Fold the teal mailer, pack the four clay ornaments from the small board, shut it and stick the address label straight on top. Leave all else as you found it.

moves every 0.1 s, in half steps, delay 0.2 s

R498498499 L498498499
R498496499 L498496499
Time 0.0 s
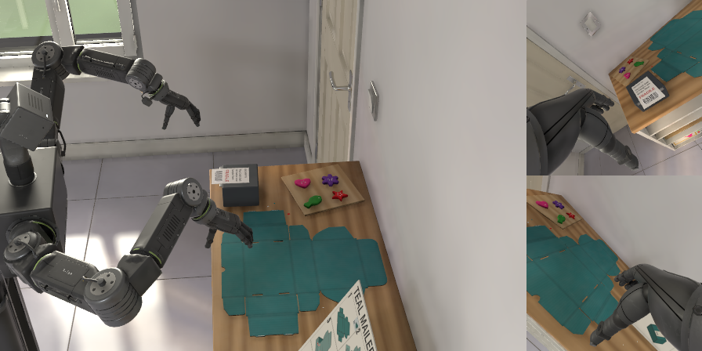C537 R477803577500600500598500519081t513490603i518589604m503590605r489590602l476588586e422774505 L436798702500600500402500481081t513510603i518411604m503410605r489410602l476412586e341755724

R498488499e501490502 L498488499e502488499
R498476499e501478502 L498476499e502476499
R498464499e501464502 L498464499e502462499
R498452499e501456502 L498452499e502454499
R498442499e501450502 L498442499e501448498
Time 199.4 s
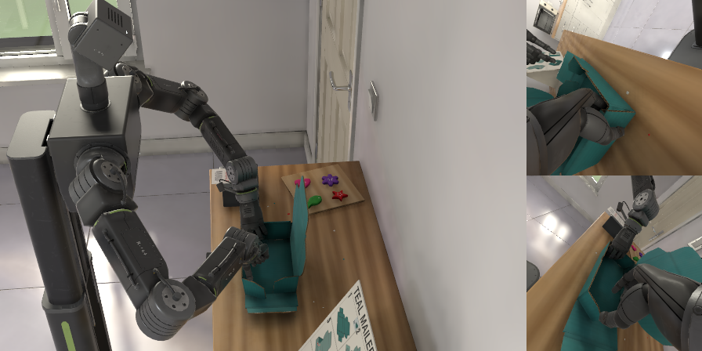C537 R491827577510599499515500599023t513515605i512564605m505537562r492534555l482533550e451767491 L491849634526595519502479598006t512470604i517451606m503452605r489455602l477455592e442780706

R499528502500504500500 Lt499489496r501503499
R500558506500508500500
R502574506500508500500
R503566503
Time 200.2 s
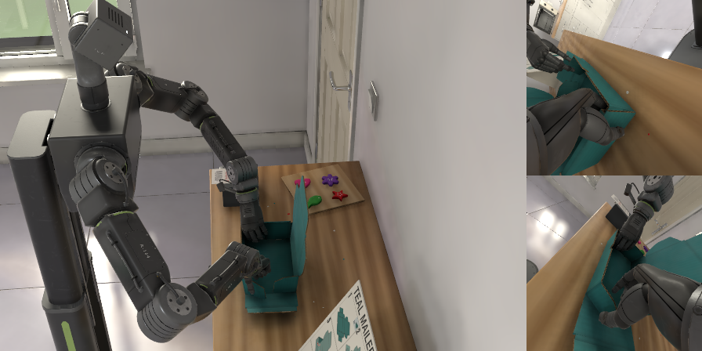C537 R492840578510599498519500598023t513515605i512564605m505537562r492534555l482533550e451773494 L491849634526595519502479598006t512470604i517451606m503452605r490455602l477455592e442780706

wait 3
R499498502
hold
hold
R498500501
hold
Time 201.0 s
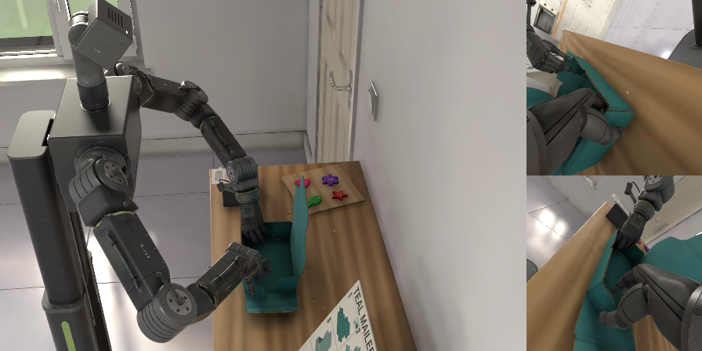C537 R492840578510599498519500598023t513515605i512564605m505537562r492534555l482533550e451773494 L491849634526595519502479598006t512470604i517451606m503452605r490455602l477455592e442780706

hold
Rt500505500i500495500
hold
Rt500505500i500495500
Rt500505500i500495500
Rt500504500i500495500
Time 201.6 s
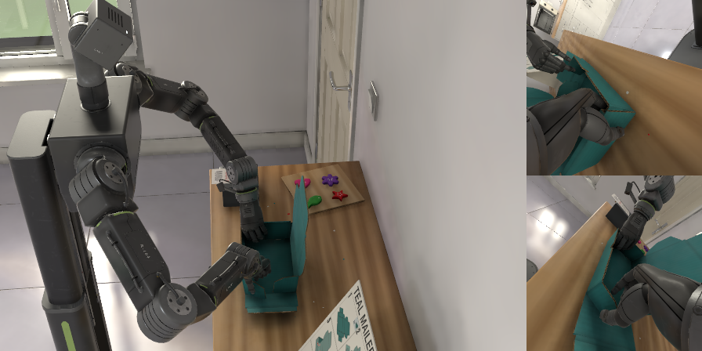C537 R492840578510599498519500598017t513519605i512560605m505537562r492534555l482533550e451773494 L491849634526595519502479598006t512470604i517451606m503452605r490455602l477455592e442780706

Rt500504500i500495500
Rt500504500i501494500
Rt500504500i501494500
Rt500505500i501494500
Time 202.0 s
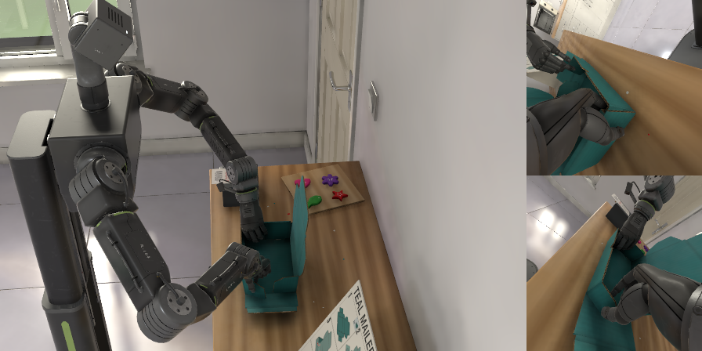C537 R492840578510599498519500598009t513523605i513554606m505537562r492534555l482533550e451773494 L491849634526595519502479598006t512470604i517451606m503452605r490455602l477455592e442780706

Rt500505500i501494500
Rt500505500i501494500
Rt500505500i501494500
Rt500505500i500495500
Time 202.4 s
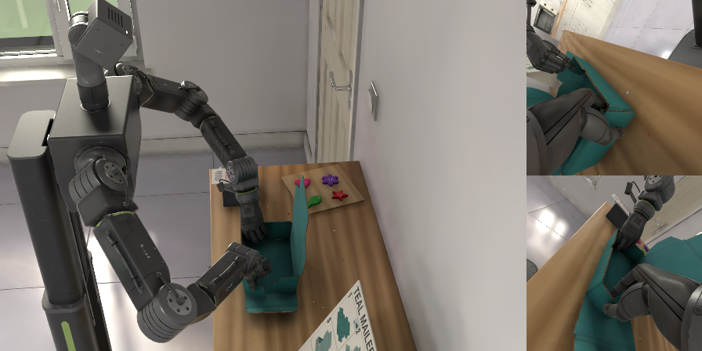C537 R492840578510599498519500598000t513529605i514547606m505537562r492534555l482533550e451773494 L491849634526595519502479598006t512470604i517451606m503452605r490455602l477455592e442780706

Rt500505500i500499500
Rt500508497i501490496
Rt502522489i504477488m500500498r500500498l500500499
Rt505533480i508465477m500500497l500500498
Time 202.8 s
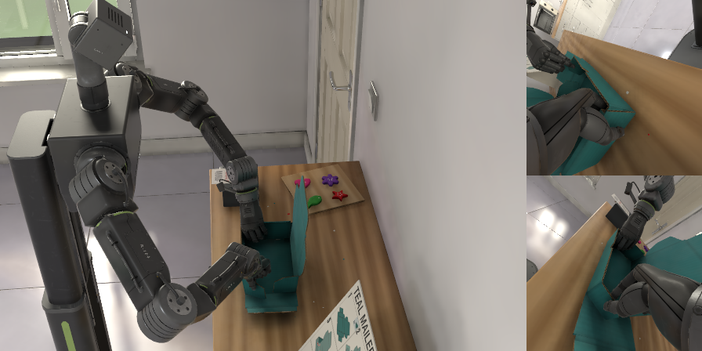C537 R492840578510599498519500598000t513532605i514545606m505537562r492534555l482533550e451773494 L491848634526595519502479598006t512470604i517451606m503452605r490455602l477455592e442780706

Rt505535477i509464474r500500497
Rt504534478m500500497l501500498
Rm500500497r500500498l501500498
Rt503533479r500500498
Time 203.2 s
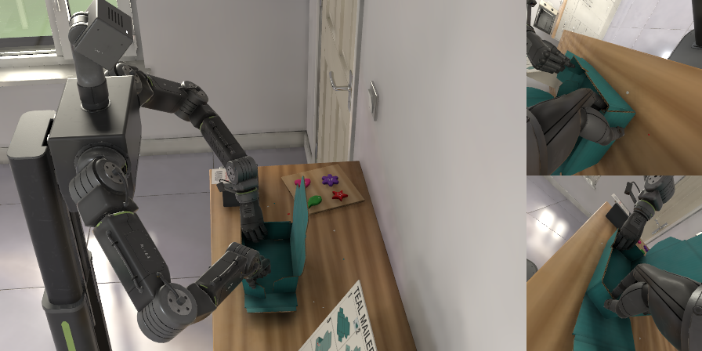C537 R492840578510599498519500598000t514534604i514543605m505537559r492534553l482533548e451773494 L491849634526595519502479598006t512470604i517451606m503452605r490455602l477455592e442780706

Rm500500497r500500498l500500498
hold
Rm500500498r500500498l500500498
R499498504498494501500
R501498510498482501500m500501498r500501498l500501498
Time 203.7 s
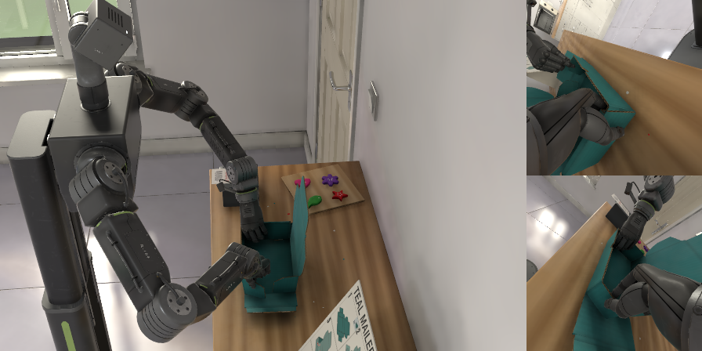C537 R492840578510599498519500598000t514534604i514543605m505537555r492534550l482533545e451773494 L491849634526595519502479598006t512470604i517451606m503452605r490455602l477455592e442780706

R503498516500472500500e532490516
R505500517500468500500
R508504514499472498500
R511510509r500501499l500501499
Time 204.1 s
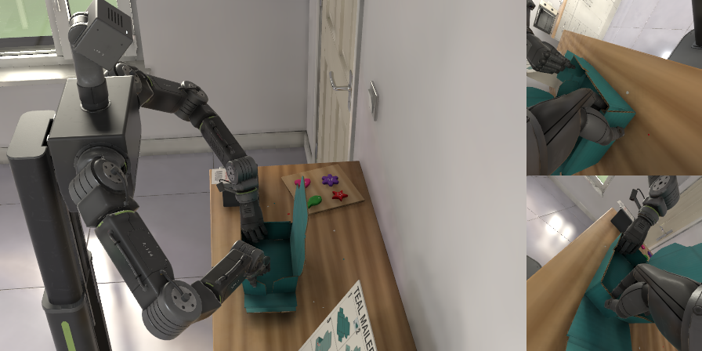C537 R492840581510599500506500600000t513534604i514543605m505538553r492534548l482534543e455772496 L491849634526595519502479598006t512470604i517451606m503452605r490455602l477455592e442780706

R509516504500492500500
R509520502
R506520500
R504520499 L500500500
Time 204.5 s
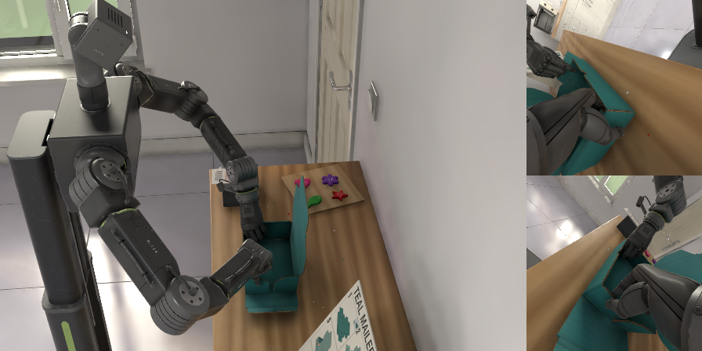C537 R494841582510599501498499600000t512535604i514543605m505538553r492535547l482535542e458772499 L491848635526595519502480598006t512470604i517451606m503452605r490455602l477455592e442780706

hold
R501518496
hold
hold
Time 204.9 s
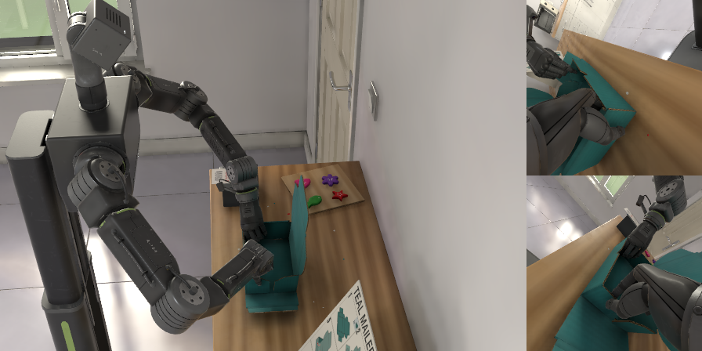C537 R494842583510599501498499600000t512535603i514543605m505538553r492535547l482535542e458773499 L491849635525595519502480598006t513470604i517451606m503452605r490455602l477455592e442780706

Rt503518492i504480490
Rt501500500i500499500
Rt500499500i500501500
Rt500499500i500501500
Rt500498499i500501499 Lt498491497i500506498
Rt500499500i500504500 Lt498493498i500505498r500502499
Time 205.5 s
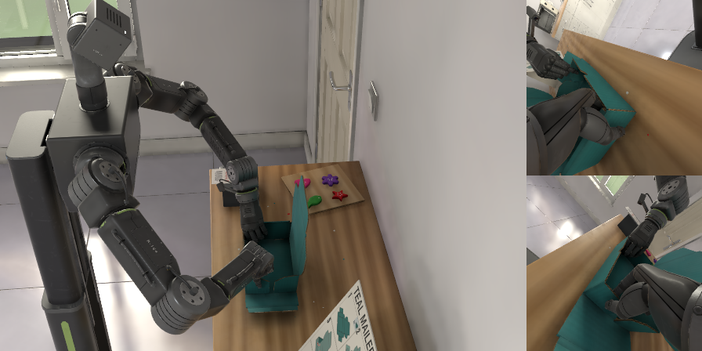C537 R495844582510599500498500600000t512532604i514545606m505538553r492535547l482535542e458774499 L491849635526595519502480598006t513470604i517451606m503452605r490455602l477455592e442780706

Rt500492500i499512499m500499503r500499503l500499503
Rt500491501i498515498m500499506
Ri499511498m500498506r500498504l501498505 Lm501500500
Rt500498500i499504500m500500505r500499505l500499502
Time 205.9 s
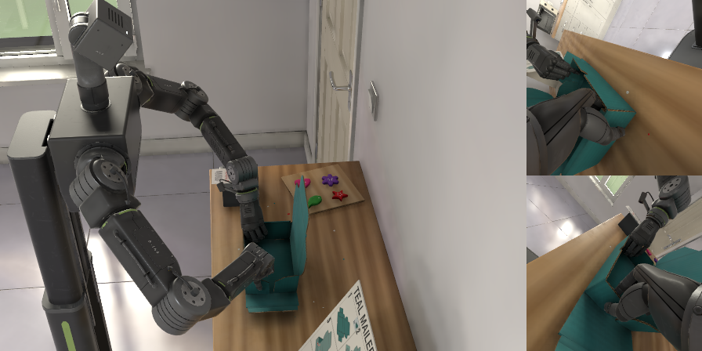C537 R495844582510599500498500600003t512527604i514549606m505537554r492535549l482535544e458774499 L491849635526595519502480598006t513471605i517452605m503452605r490455602l477455592e442780706

Rt500501500i500499501m500500504l501498503
Rm500500502 Lt499491497
Ri500498500m500500502l501499502
Rr500500501l500500501
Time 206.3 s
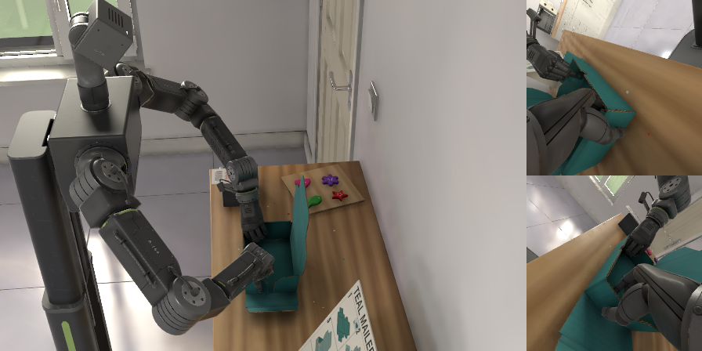C537 R495844582510599500498500600010t512523604i513556605m506536561r492533554l482533548e458774499 L491849635526595519502479598007t513471605i517452605m504452605r490455602l477455592e442780706

Lt498490497
hold
R496484499t500494500i500506500l500501501 Li500506499m499501500
R494454500t500493500i500507500 Li500506498
R498436499500498494500
R507438496499498484500 Lt499489496m500501499
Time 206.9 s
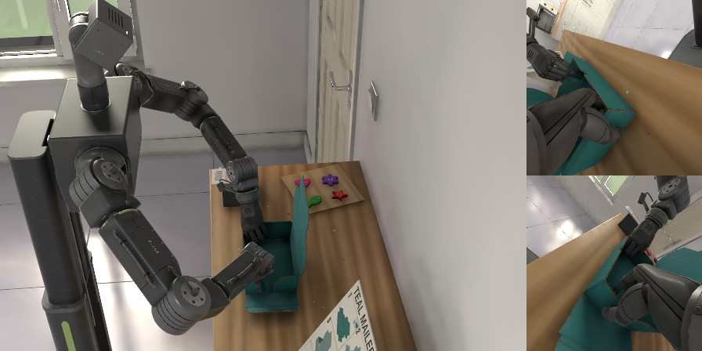C537 R495841582510599500498500600015t512520604i513559605m506536562r492533555l482533550e457773498 L491849635526595519502479598006t512470605i518451606m503452605r490455602l477455592e442780706

R517454495500496473500
R527470494501496466500
R529480494500496465500 Li500507498
R531486491500496465500
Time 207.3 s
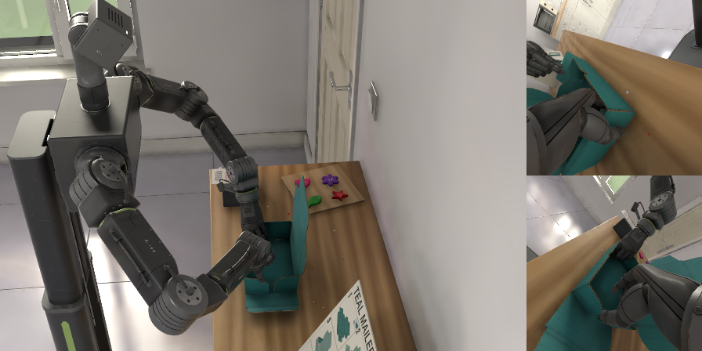C537 R497833581521598501496500600019t512517604i513562605m506536562r492533555l482533550e457769496 L491849635526595519502479598006t512470604i518451605m503452605r490455602l477455592e442780706

R523488493502496470500
R513494496
hold
hold
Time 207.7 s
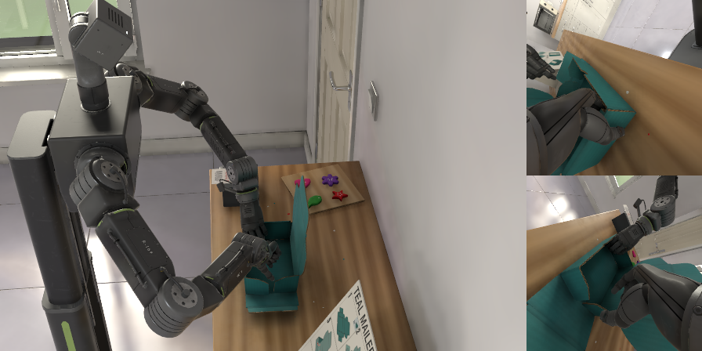C537 R503830580540592502494500600019t512517604i513562605m506536562r492533555l482533550e454769494 L491849634526595519502479598006t513470604i518452606m503452605r490455602l477455592e442780706

hold
R510526505499502498500
R520552511
R526564511
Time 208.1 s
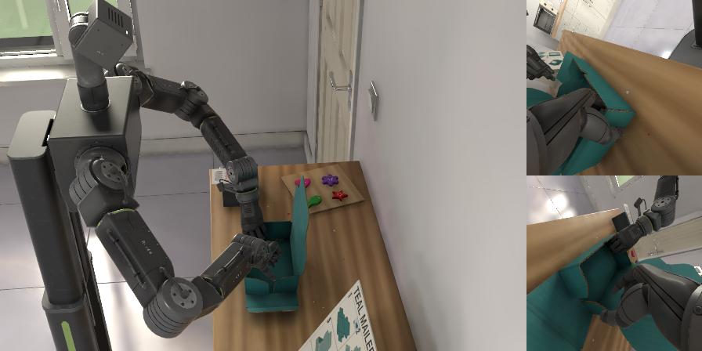C537 R504831580541591502494500600019t512517604i513562605m506536562r492533555l482533550e455769494 L491849635526595519502479598006t513470604i518452606m503452605r490455602l477455592e442780706

R523558508
R515538502
hold
hold
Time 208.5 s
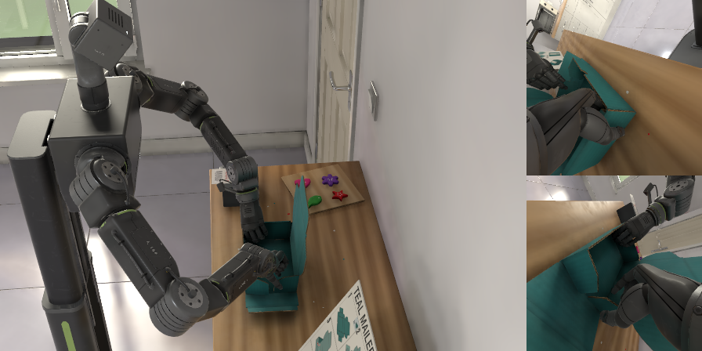C537 R508841582541591502495500600019t512517604i513562605m506536562r492533555l482533550e456773498 L491849635526595519502479598006t513470604i518452606m503452605r490455602l477455592e442780706

hold
hold
Rt500504500i500497500
Rt500506500i500495500
hold
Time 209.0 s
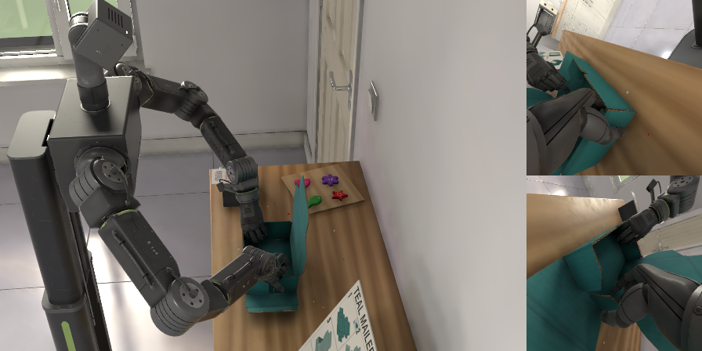C537 R508842582541591502495500600019t512517604i513562605m506536562r492533555l482533550e457774499 L491849635526595519502479598006t513470604i518452606m503452605r490455602l477455592e442780706

Rt500505500i500495500
Rt500504500i500495500
Rt500504500i500495500
Rt500504500i500495500
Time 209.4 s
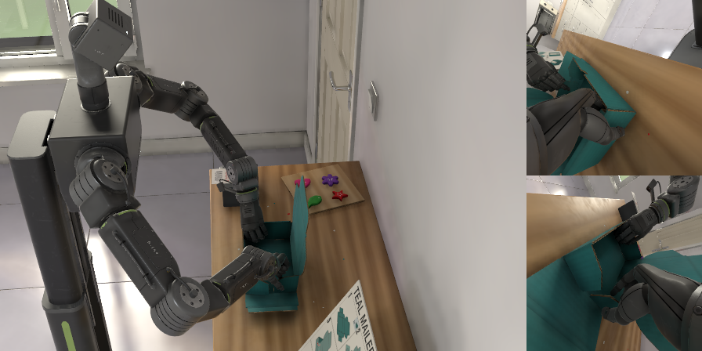C537 R509842582541591502495500600010t512523604i513556605m506536562r492533555l482533550e457774499 L491849635526595519502480598006t513470604i518452606m503452605r490455602l477455592e442780706

Rt500504500i500495500
Rt500504500i500495500
Rt500504500i501495500
Rt500504500i501494500
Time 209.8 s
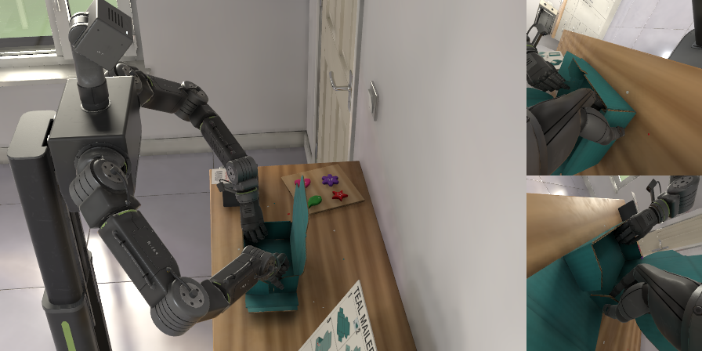C537 R509842582541591502495500600003t512528604i513550606m506536562r492533555l482533550e457774499 L491849635526595519502479598006t513470604i518452606m503452605r490455602l477455592e442780706

Rt500505500i501494500
Rt500505500
Rt500501499
Rt502515494i503484493m500500499r500501499l500500499
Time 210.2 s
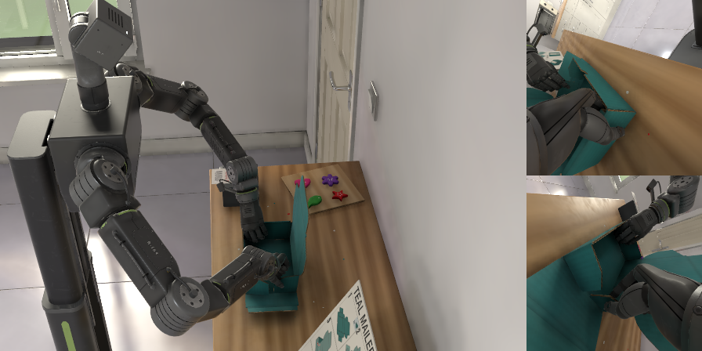C537 R508842582541591502495500600000t512532605i514545606m506536562r492533555l482533550e457774499 L491849635526595519502479598006t513470604i518452606m503452605r490455602l477455592e442780706

Rt504529484i506472483m500500497r500500498l500500498
Rt506538476i508466475r500500497
Ri508469477m500500497l501500498
Rt507539476i508466476m500500497r500500498l501500498
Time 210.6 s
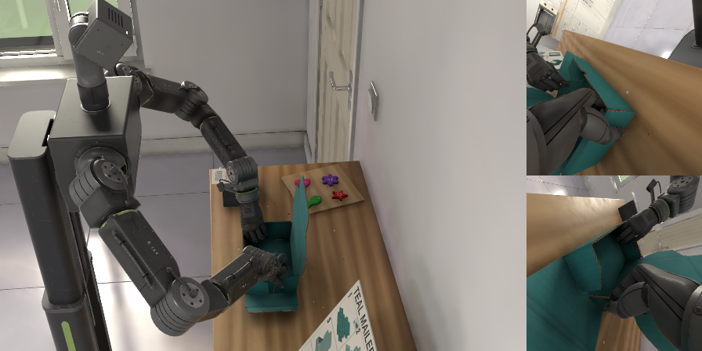C537 R509842582541591502495500600000t512532604i514541605m506536560r492534554l482533549e457774499 L491849635526595519502479598006t513470604i518452606m503452605r490455602l477455592e442780706

R496500501r500500498
R495502504499500498500t507538476m500500497r500500498l500500498
R493504504501500496500t507536477i509463473r500500498l500500498
R491510505500500494500
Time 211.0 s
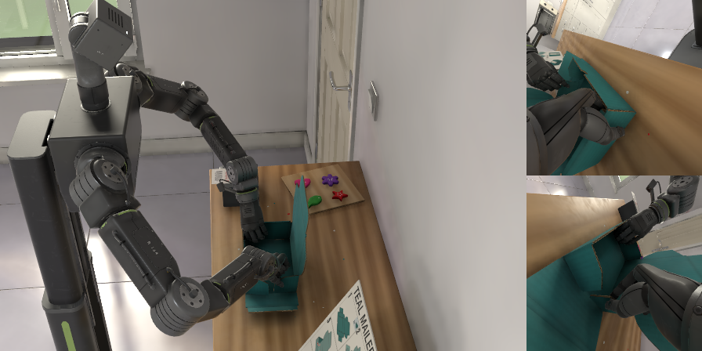C537 R508842582542591502495500600000t512535604i514543606m506536557r492533551l483533546e457774499 L491849635526595519502480598006t513470604i518452606m503452605r490455602l477455592e442780706

R488516503500500492500m500500498r499501498l500500498
R488524501
R492526500498500494500
R498524501m500501499r500501499l500501499
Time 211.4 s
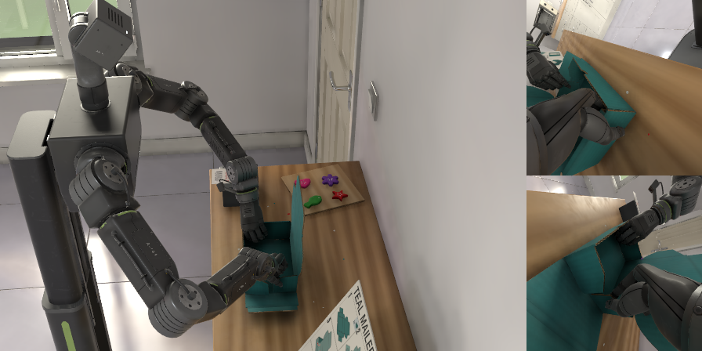C537 R507843582545589502495500600000t512535604i514543606m506536555r492534549l482533544e455777499 L491849635526595519502479598006t513470604i518452606m503452605r490455602l477455592e442780706

R500522500
hold
hold
hold
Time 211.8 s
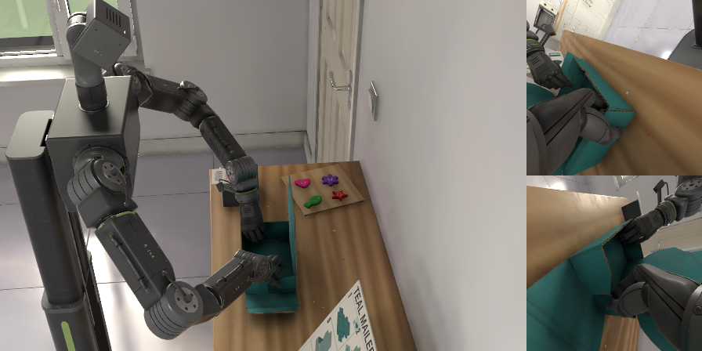C537 R507844582547588502495500600000t511535604i514543606m506537553r492535548l482534543e454778499 L491848634527594519502479598006t512470604i518452606m503452605r490455602l477455592e442780706

Rt508535477m500501499r500501499l500501500 L502498501495498512500
L502496501490496524500e516488497
L505496503486494531500
L507494502485492534500
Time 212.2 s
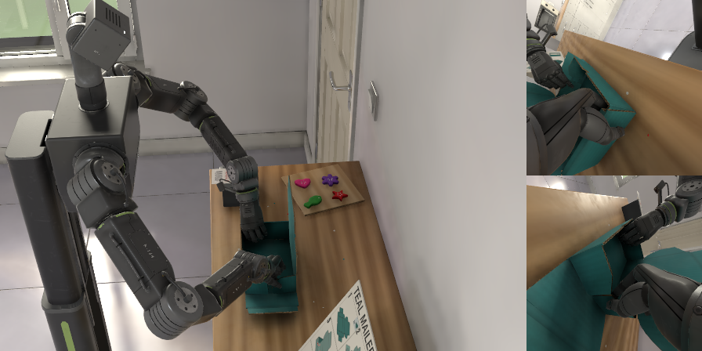C537 R507844582547588502495500600000t510535604i514543605m506538553r492536547l482535543e454778500 L491848634521596517503482598006t512470604i518451606m503452605r490455602l477455592e443779706

L507494502485492534500
L507494502485494534500
L507496502485494534500i499507497m500500501r500503498
L507496504485494534500
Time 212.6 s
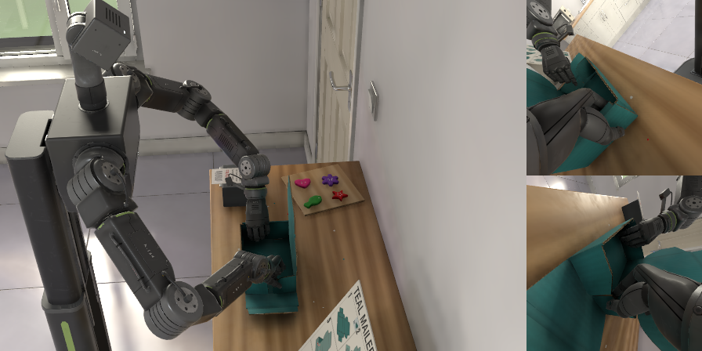C537 R507844582547588502495500600000t510535604i514543605m506538552r492536547l482535543e454778500 L491848634500600508501492600006t512470604i518452606m503452605r490454602l477455592e446778704

L507496504485492534500
L507496502485492534500m500503499r501502499l500501500
L505498503485492534500
L505498503486494531500
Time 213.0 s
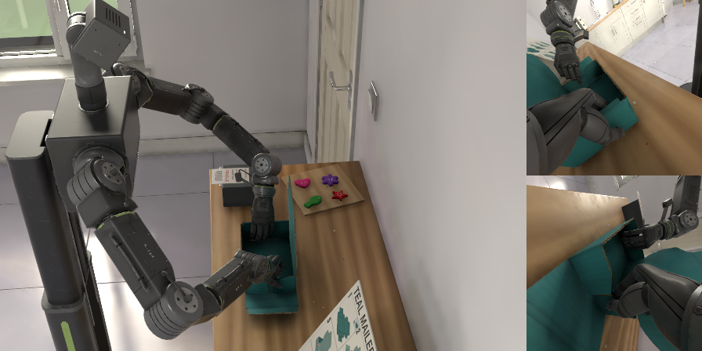C537 R507844582547588502495500600000t510535604i514543605m506538552r492536547l482535543e454778500 L491847635483598500499500600006t511471604i518453605m503452606r489454601l477455592e447779702

L503498503490496522500t501489497m501501499r500502499l500502499
L502498501
Lt502488496
Lr500501499
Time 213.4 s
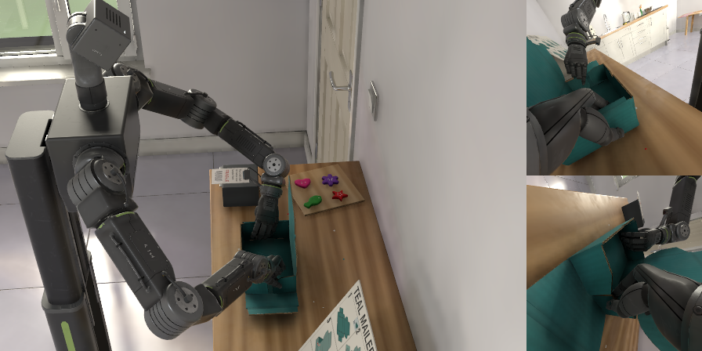C537 R507844582547588503495500600000t510534604i514543605m506538552r492536547l482535543e454778500 L491847634467594491495508600006t511471605i518453605m503453605r490454601l477454592e449782698

hold
Lt503488496
L502502501i500505498
L502506499r500501500
L502508499
L502508499
hold
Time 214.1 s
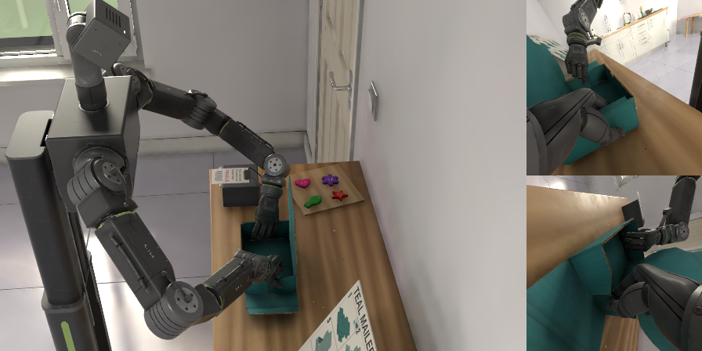C537 R507844583547588503495500600000t510534604i514543605m506538552r492536547l482535543e454778500 L491847635467594491495508600006t511471605i518453605m504453605r489453601l477454592e449782697

hold
Lm499500500
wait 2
Lt504478491i499509497m500503499r501502499
Lt506467482i498515493m501506497r501504498l500503499
L502502499501500502500t506463478i498518491m501507496
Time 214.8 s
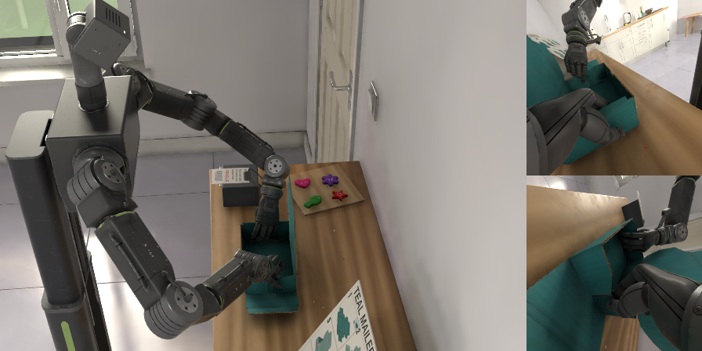C537 R507844583547588502495500600000t510534604i514543605m506538552r492536547l482535543e454778500 L491848635467594491495508600005t512471604i518454605m503453605r489453601l477454592e449782697

Li499519491m501507497
Lm500507497
Lt506464479
Ll499503499
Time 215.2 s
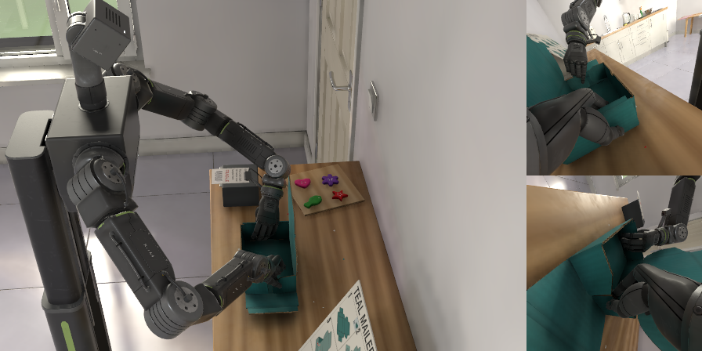C537 R507844583547588502495500600000t510534604i514543605m506538552r492536547l482535543e454778500 L492848635466594491495507600004t513470604i518454605m504454605r490454601l478454592e450782697

Rt506528485i507471482
Rt502510497i502489496
Rt500499500i500501500
Rt500499500i500501500
R501508498500500500500t501498500i500502500
R498502499i499503500
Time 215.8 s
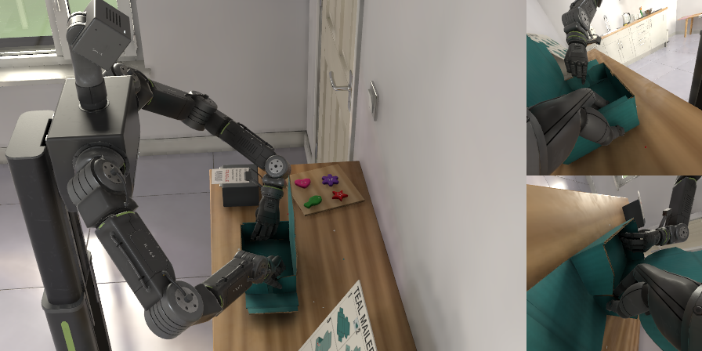C537 R507846583547588502495500600000t509532604i514544606m506538552r492536547l482535543e454778500 L492848635466594491495507600003t513470604i518454605m503454605r490454601l478455592e450782697

Rt502496500i499509500m500499502r500499501l500499501
Rt502491500i498515499m500499505r500498503l500500502
Rt503492500i499512498m500498506r500499505l500499503
R498500501t502496500i500506499m500500504r500499503l501498503
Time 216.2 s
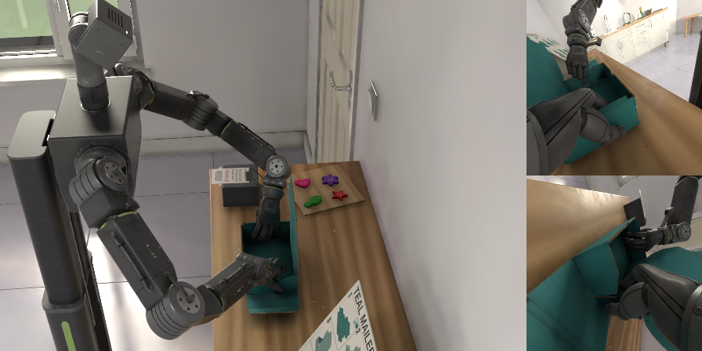C537 R507847582547588502495500600001t510529604i513547606m506538553r492535548l482535543e454778500 L492848634466594491495507600003t513470604i519454605m503454605r490454601l478455592e450782697

Rt501500500m500500502r500500502l501499504
Ri500498501m500500502r500500502
Rl500500503
Rr500500502 Li498519490m501506497r500502499l499503499
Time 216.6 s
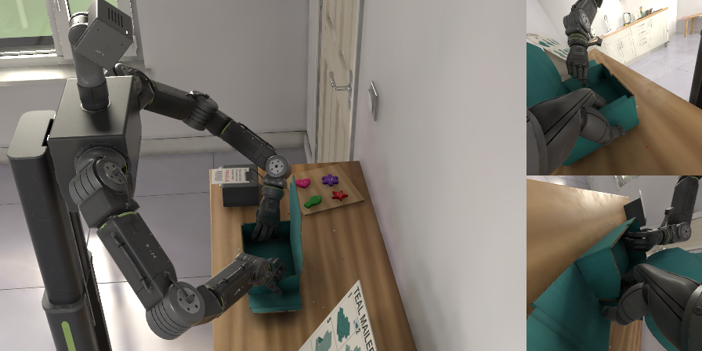C537 R507847582547588502495500600011t513523604i513556605m506537558r492534551l482533547e454778500 L492848634466594491495507600003t513470604i519454605m503454605r490454601l478455592e450782697

Rm500500502r500500502
hold
Rr500500502
R496494499t500497500i500503500m499500502
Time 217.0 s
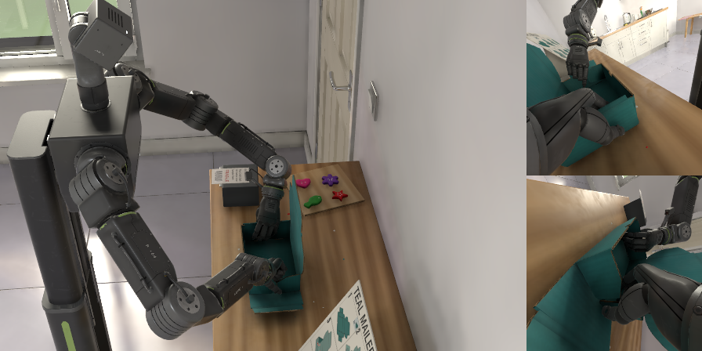C537 R507847582547588502495500600009t513524604i513555605m506536561r492534554l482533550e454778500 L492848634466594491495507600003t513469604i517453605m504454605r490454601l477455591e450782697

R481468499t500492500i500508500
R465438500501500502500m500500501 Li499521489
R458426498500502515500
R457432496500506527500
